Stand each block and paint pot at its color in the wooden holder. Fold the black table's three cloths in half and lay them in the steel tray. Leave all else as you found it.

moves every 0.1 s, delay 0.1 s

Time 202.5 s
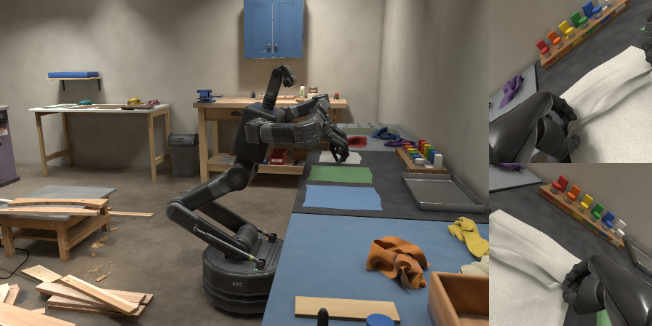C513 R606613718503600508597499476000t516541622i524556625m506557624r490543556l478541551e557570644 L616613768498600492403500524025t512474624i523434625m506434625r490460566l479461559e608560856

Lt501512500i500493499m500484502
Li500494500
L500501500t502500500i501496500m500493501
Lt503485499i500504500m500504500r500500498l500500499
Lt503476496i500509499m500509498r500500497l501500497
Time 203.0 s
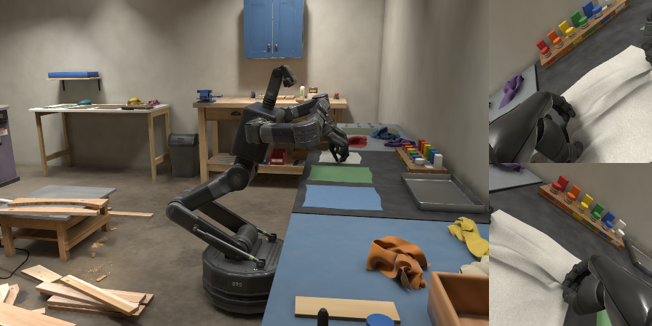C513 R606613718503600508597499476000t516541622i524556625m506557624r490543556l478541551e557570644 L615613768498600492403500524042t513483624i523426625m506426625r490460566l479461559e608560856

Lt503475494i499511498m500511497r500500497
R498502500 Li499508498m500510497r500500497l501499497
L499500500t500495499i500503500m500504500l500500499
L500501499t499509503i501495502m500496502r500500501l500500501
L500502499t498520505i501489502m500489503r500499503l500501503
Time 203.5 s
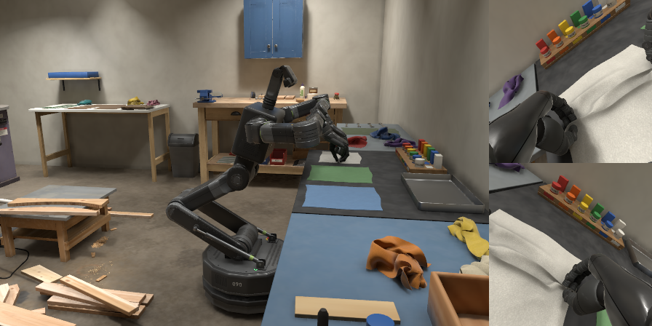C513 R606613718503600508597499476000t516541622i524556625m506557624r490543556l478541551e557570644 L616614768498600492403500524007t516460620i523437624m506438622r490460562l479461556e608561856

Lt499522504i501488502m500487503r500499503l500500504
Lt499517503i501487502m500486503r500500502l500500502
L499503500t500515502i501490501m500488503l500500501
Lt500514502m501489503r500500501
Lt500515501i500495500m501490502
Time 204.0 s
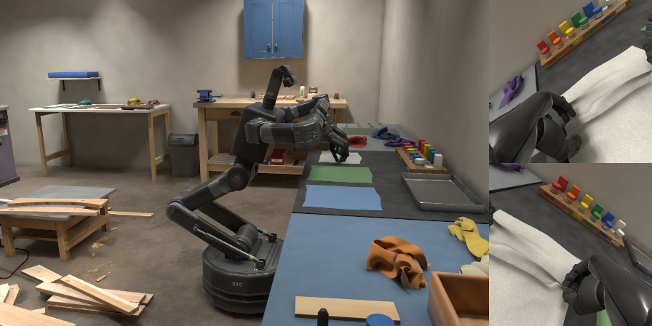C513 R606613718503600508597499476000t516541622i524556625m506557624r490543556l478541551e557570644 L616613768498600492403500524034t515475624i524424625m506428624r490460566l479461559e608561856

Lt500515501m501490503
Li500502500m500490503
Lt499518500i500499500m500484502
L498503501t499518500m500483502
L499502501t500516500m500483502
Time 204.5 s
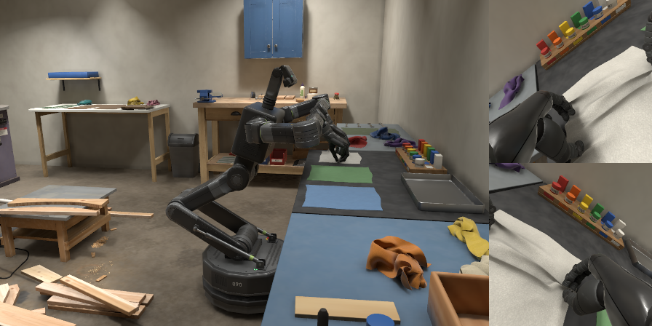C513 R606613718503600508597499476000t516541622i524556625m506557624r490543556l478541551e557570644 L616613768498600492403500524053t515489624i524420625m506423624r490460566l479461559e608560856

L500501501t500511499m500485502
Lt500507499i500497500m500482501
Lt500501500i500501500m500492502
L500501500t500487501i499506499m500505500r500500498l500500499
Lt501477500i499511499m500513499r500500497l501500497
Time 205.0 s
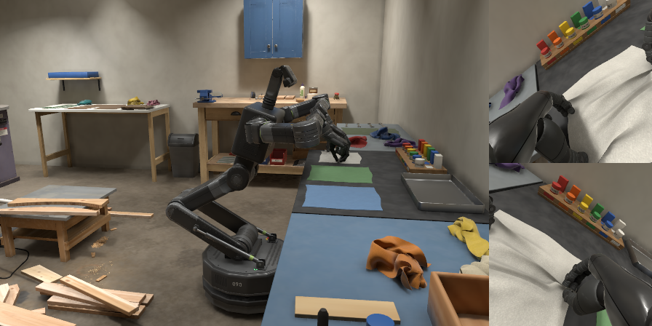C513 R606613718503600508597499476000t516541622i524556625m506557624r490543556l478541551e557570644 L616613768498600492403500524067t515500624i524420625m506416625r490460566l479461559e608560856

L499501500t501475499i499510499m500514498
Lt501483498i500508499m500513498r500500497l501499497
Lt500489498i500506499m500508499r500500497
Lt500496499i500505500m500505500r500500497l500500498
Lt500501500m500503501r500500497l500500498
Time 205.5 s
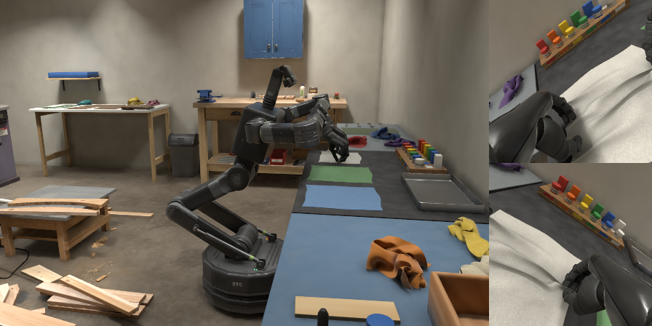C513 R606613718503600508597499476000t516541622i524556625m506557624r490543556l478541551e557570644 L616613768498600492403500524027t516475623i523434624m506433623r490460561l479460555e608561856

Ll500500498
Li501501501m500502501r499499499l500499499
L499498500t499501501
L499494500502500500500i500499501m500500501r500499501l500500501
L499490499503500499500i500496500m500497501r500500502l500501504
L503489498i500494500m500495500r500501506l500501503
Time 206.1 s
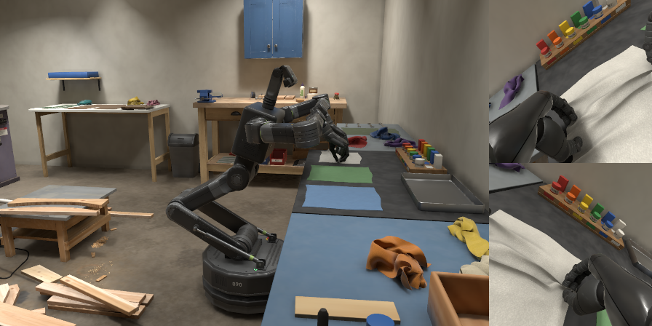C513 R606613718503600508597499476000t516541622i524556625m506557624r490543556l478541551e557570644 L616612768498600493403500524028t515477624i523435625m506434625r490459559l478460554e608559855

L507493498
L508499500m500497500r500500504l500500502
L504504500r500500502
L500505500
L499504500l501500501
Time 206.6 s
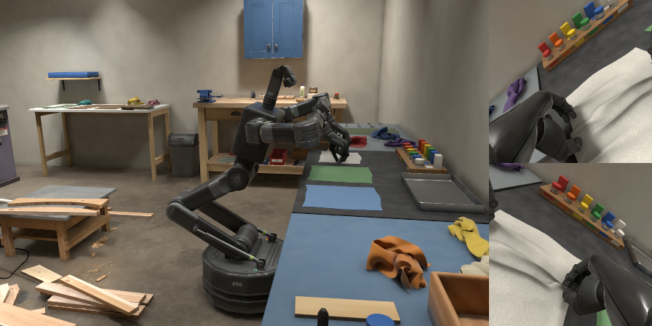C513 R606613718503600508597499476000t516541622i524556625m506557624r490543556l478541551e557570644 L618611768499600495403500524033t515477624i524429625m506429625r490460566l478461558e608559855

Ll501500501
L499500500
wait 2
L499500500
L499501500
L499503500
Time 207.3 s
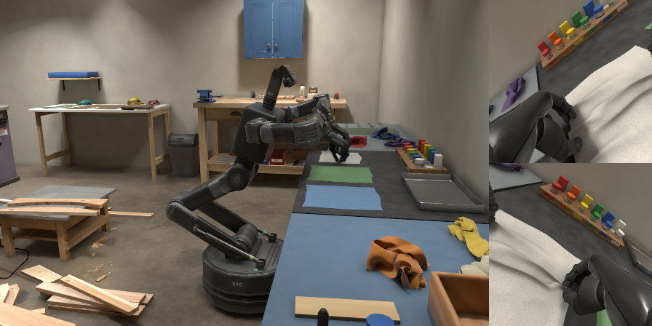C513 R606613718503600508597499476000t516541622i524556625m506557624r490543556l478541551e557570644 L618612768499600495403500524033t515477624i524429625m506429625r490460566l479461559e608560855

L499503500
L499503500
L499503500
hold
hold
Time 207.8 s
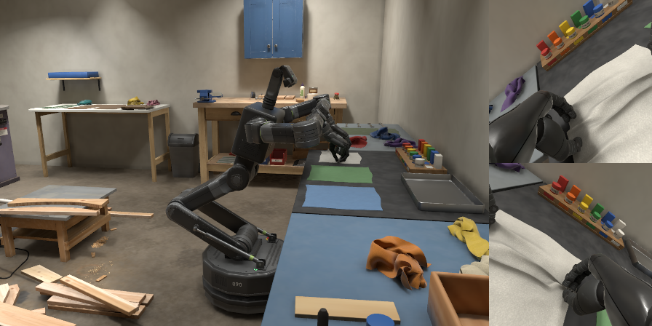C513 R606613718503600508597499476000t516541622i524556625m506557624r490543556l478541551e557570644 L618613768499600494403501524033t515477624i524429625m506429625r490460566l479461559e608560855

Lm500500501
hold
Lt501500500
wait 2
Lt500499500i500501500
L499502500t501490498i499505499m500504499r500500499l500500499
Lt502482496i499509498m500508498r500500497l500500497
Lt502477493i499511497m499511496
Lt501484495i499508498m499510497r500500497l501499498
Li500506499m500507498r500500497l501499498
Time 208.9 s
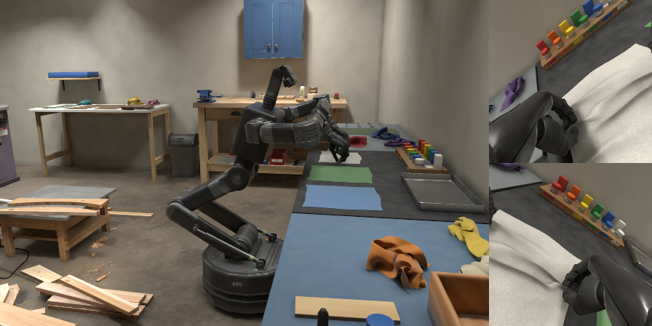C513 R606613718503600508597499476000t516541622i524556625m506557624r490543556l478541551e557570644 L618614768499600495403500524001t517456619i522440623m506440622r490460563l479460556e609561855

L499500500t500496500m500504500r500500497l501499498
L499501500t500498501r500500497l500500498
L499502500t500501501i500502500m500500501r500500497l500500498
Lt499503502i500501501m500500501l500500498
Lt499505502m500499502r500499498l500499498
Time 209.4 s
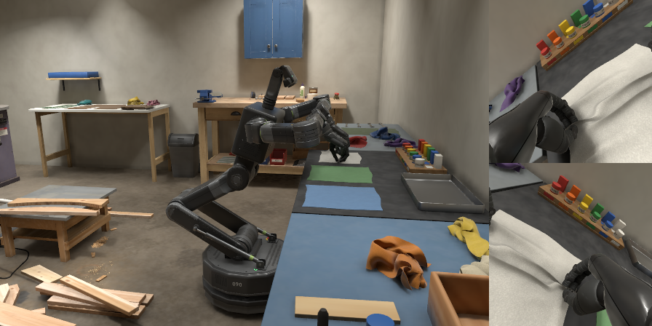C513 R606613718503600508597499476000t516541622i524556625m506557624r490543556l478541551e557570644 L618614768499600494403501524000t516458621i523442624m506443622r490460559l479459553e608561855

Lt499505502i500500501m500498502
L498503500i500499501r500499500l500499500
Lt499505502i501497501m500496502r500500502l501502502
L498503500t499504502m500497502r500501508l501503508
Lt500498500i501500500m500500501r500500506l500502506
L499502500t501493498i500503499m500503499r499499500l500499501
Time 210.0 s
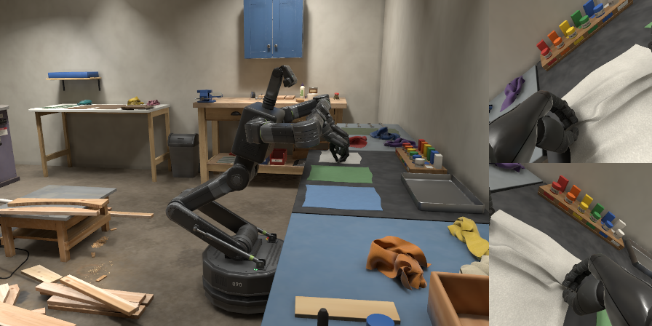C513 R606613718503600508597499476000t516541622i524556625m506557624r490543556l478541551e557570644 L618614768499600494403501524003t516460623i523442624m506443623r491460563l479461557e608561855

Lr500500497l501500497
Lt501489495i499506498m500505498r500500497l501499498
Lt501486494i498507498m500507498r500500497l500500498
Li498508498l500500498
Lr500499497l500500498
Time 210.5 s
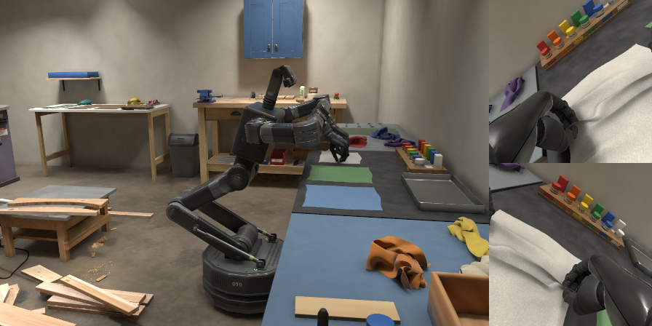C513 R606613718503600508597499476000t516541622i524556625m506557624r490543556l478541551e557570644 L618614768499600494403501524000t516457622i523443624m506445623r490460559l479460554e608561855

Lt502485494i499508497m499506497l500499498
L498503501r500499498l500499498
Li499508497m500506497
Lr499499499l500499499
hold
Lr500499499
Lr500499499
R499501500 L498502500
R499499500 L498500500
R499495500 L498496500
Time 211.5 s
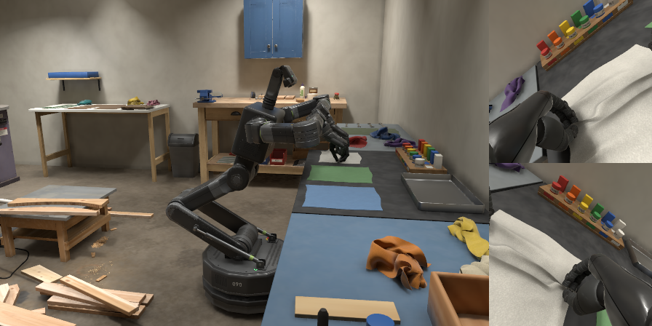C513 R606613718503600508597499476000t516541622i524556625m506557624r490543556l478541551e557570644 L618614768499600494403501524000t516457622i523443624m506446623r490457556l478458551e608561855

R498490500 L498490500m499507497
R498484500 L499484500t501485493
R499480500t502520491m499490495 L499481500
R500479500 L499480500i498509497
R500480500 L500480500
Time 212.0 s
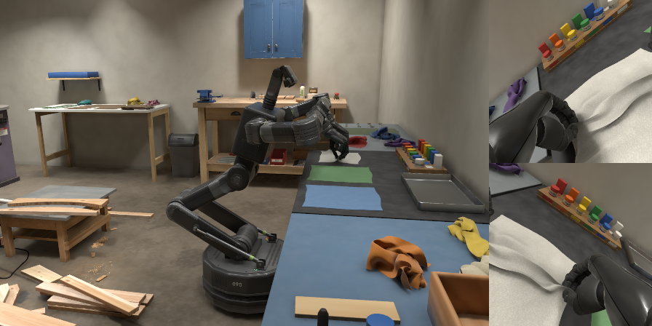C513 R606608717503600508597499476000t516541623i524556625m506557624r490543556l478541551e557566644 L618608768499600494403500524000t516457622i523444624m506446623r490457556l478458551e608558855

R500480500 L500480500
R499480500 L500480500i499509497
R499480501 L499479500t502484493
R499479501 L499479500e497488498
R499479500 L499480500m500507497e497489499
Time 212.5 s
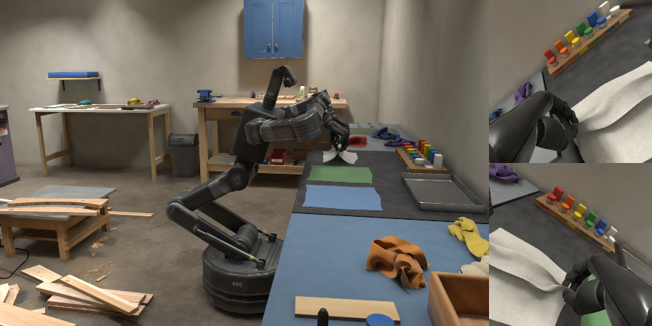C513 R606599717503600508597499476000t516541623i524556625m505557624r490543556l478541551e556563644 L618600768499600494403500524000t516457622i523444625m506446623r490457556l478458551e607555855

R499479500 L499480500
R499480500 L499480500
R500481501 L499480500
R500480500 L500480500i498509497
R499479500 L500480500
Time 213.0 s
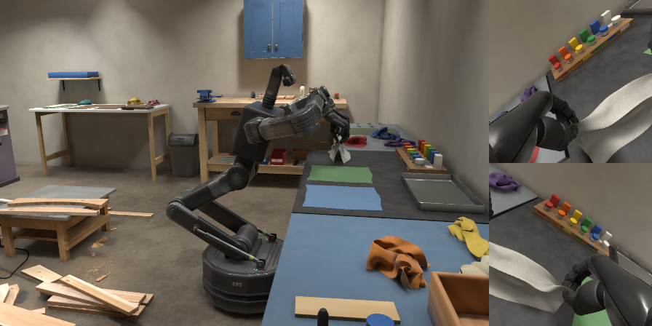C513 R606589718503600508597499476000t516541622i524556625m505557624r490543556l478541551e556557646 L618590768499600495403500524000t516457622i523444625m506446624r490457556l478458551e605549855

R499479500 L499480500t501483493
R499481501 L499481500m499507497
R499484501 L499483500
R499488500 L500487500i498510496
R499492500 L499492500m500508496e497494499
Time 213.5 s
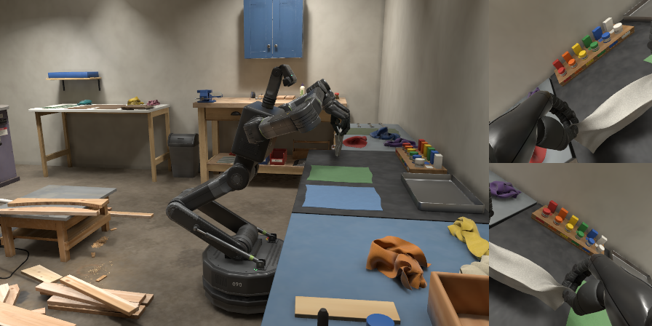C513 R606581718503600508597499476000t516541622i524556625m505556624r490543556l478541551e556553647 L618581767499600494403500524000t516457623i523444625m506446624r490457556l478458551e604546854

hold
hold
hold
hold
R499499500
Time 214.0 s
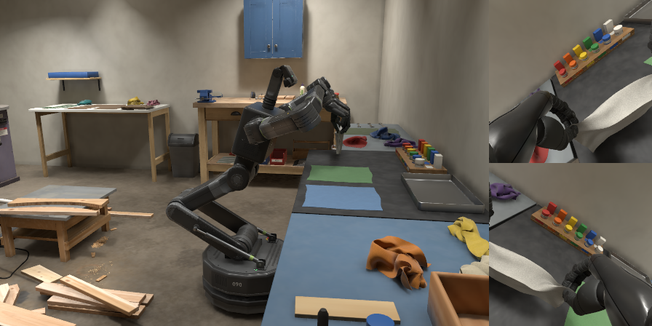C513 R606580718503600508597499476000t516541622i524556625m505556624r490543556l478541551e556553647 L618580767499600495403500524000t516457623i523444625m507447624r490457556l478458551e603545854

hold
hold
hold
hold
hold
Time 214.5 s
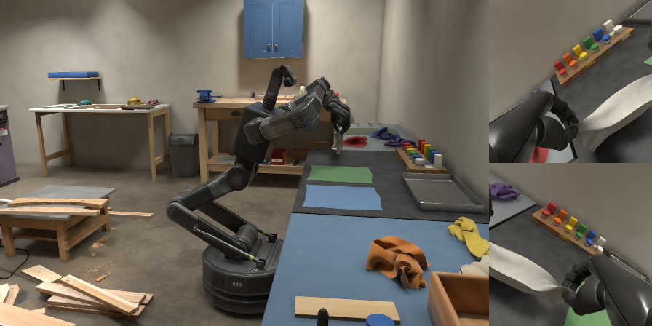C513 R606580717503600508597499476000t516541622i524556625m505556624r490543556l478541551e556553647 L618580767499600495403500524000t516457623i523444625m507447624r490457556l478458551e603545854

hold
hold
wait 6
B500498500
B501493500
B502486501
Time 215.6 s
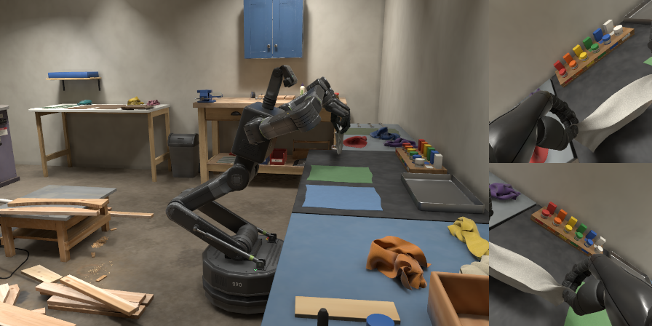C513 R606580717503600508597499476000t516541622i524556625m505556624r490543556l478541551e556553647 L618580767499600494403500524000t516457623i523444625m507447624r490457556l478458551e603545854

L499499498501500500500 B502477501
B503469502
L498498498 B504461502
B505454502
B505449502
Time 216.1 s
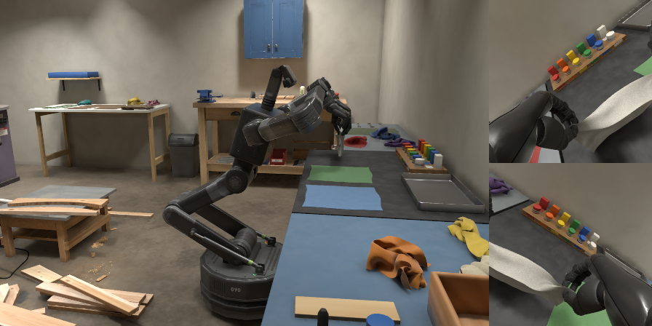C513 R604580701503600508597499476000t516541622i524556625m505556624r490543556l478541551e554553630 L616580751498600495403500523000t516457623i523444625m507447624r490457556l478458551e600545837

B506443503
B507438504
B507433504
B507430503
B507427503
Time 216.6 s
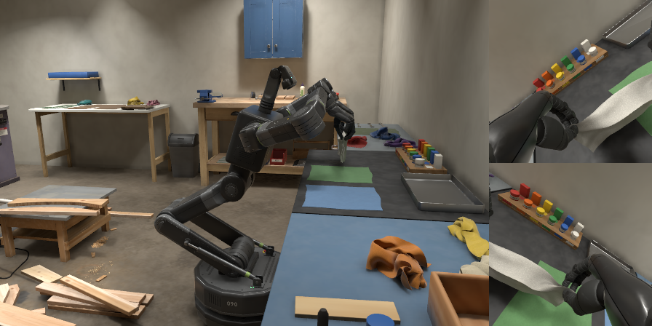C513 R601580673502600508597499478000t516541622i524556625m505556624r490543556l478541551e552553606 L613580724499600495403500522000t516457623i523444625m507447624r490457556l478458551e596545813

B508427504
B508424504
B508424504
R499499499 B508426504
B508427504
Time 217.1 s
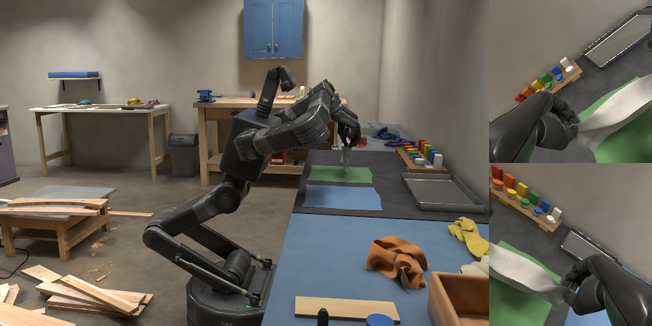C513 R597580632502600508598499479000t516541622i524556625m505556624r490543556l478541551e549553561 L607580683499600495402500521000t516457623i523444625m507447624r490457556l478458551e590545769

B507430503
B507434503
B506439503
B506444503
B505449503
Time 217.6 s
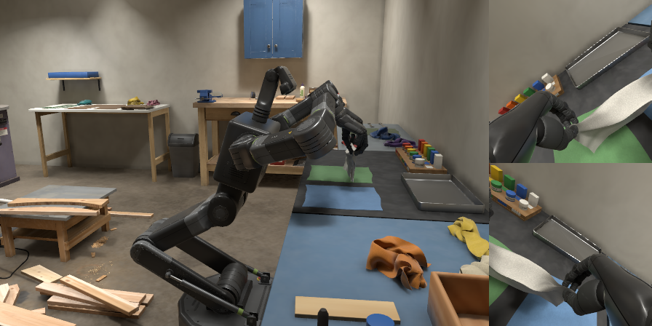C513 R594580600502600509598499480000t516541622i524556625m505556624r490543556l478541551e547553528 L604580651499600495402500520000t516457623i523444625m507447624r490457556l478458551e585545737

B505455503
B504462502
B503470501
B502478501
B501486501
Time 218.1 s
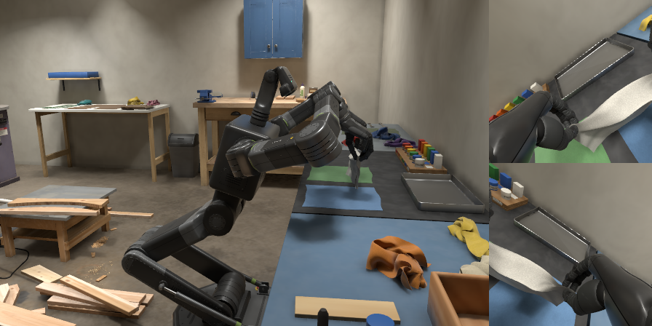C513 R593580583502600509598499481000t516541622i524556625m505556624r490543556l478541551e546553512 L603580634499600495402500519000t516457623i523444625m507447624r490457556l478458551e583545721

hold
hold
hold
hold
hold
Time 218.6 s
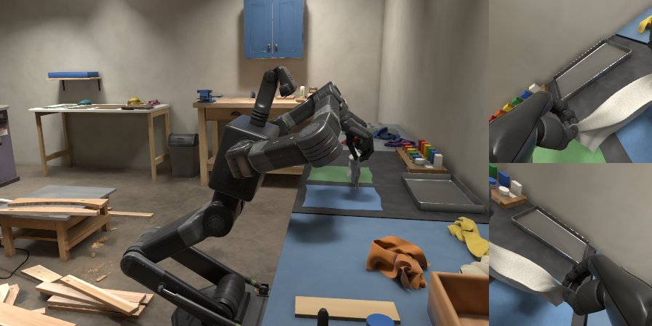C513 R592579582502600508598499481000t516541622i524556625m505556624r490543556l478541551e546553509 L602580632499600495402500519000t516457623i523444625m507447624r490457556l478458551e583545718

hold
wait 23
R500499500 L500499500
R504498499500500499500 L504498499500500499500
R511497497500500498500 L511497498500500498500
R520496495499500497500 L520495495499500497500
